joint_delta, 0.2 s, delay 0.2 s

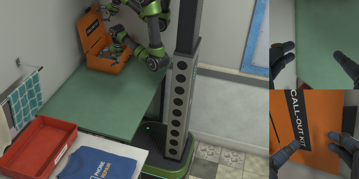R joints 0 -1 125 0 -109 0, 561 -220 341, 82 0 -57, 57 0 82, 49, tips 0 -34 145, 12 32 147, -12 33 146. L joints -27 -21 126 2 -108 27, 372 111 207, 59 0 -81, -81 0 -59, 70, tips 0 44 146, 12 -43 147, -12 -43 147. Torso joints 799. Base. Camera -427 1826 1401, 27 -75 -60, -94 -34 1

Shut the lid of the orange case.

R479545491494493518501t500500500i500500500m500500500 L598435538494517399501t500500500i500500500m500500500 B500500500
